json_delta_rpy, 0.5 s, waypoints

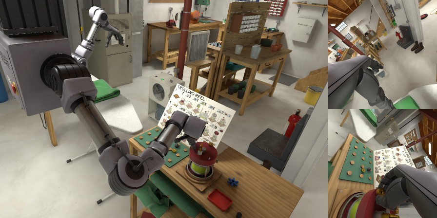R 475 -422 160, 30 -15 -94, 55 84 4, 18, tips 16 31 124, 22 64 125, 5 64 124, -11 40 65, -27 38 59. L 593 424 415, 0 0 -100, -100 0 0, 96, tips 15 12 123, 26 -105 124, 5 -106 125, -16 -106 122, -40 -102 103. Base. Camera -188 -869 805, 61 61 -51, 73 -68 7

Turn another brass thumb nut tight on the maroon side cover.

{"right": {"position": {"x": 2.8, "y": 1.3, "z": 0.1}, "rotation": {"roll": 0.7, "pitch": -0.3, "yaw": -54.2}, "grip": 0.01, "thumb": {"thumb_x": 1.5, "thumb_y": 13.2, "thumb_z": -4.0}, "index": {"index_x": -1.0, "index_y": -6.9, "index_z": -1.8}, "middle": {"middle_x": 0.0, "middle_y": -5.9, "middle_z": -2.0}, "ring": {"ring_x": 0.0, "ring_y": 0.0, "ring_z": -4.2}, "little": {"little_x": 0.0, "little_y": 0.0, "little_z": -3.5}}, "left": {"position": {"x": -0.1, "y": 0.6, "z": -0.2}, "thumb": {"thumb_x": 0.0, "thumb_y": -0.1, "thumb_z": 0.0}}, "base": {"forward": 0.1, "left": -0.2, "turn_left": 0.0}}
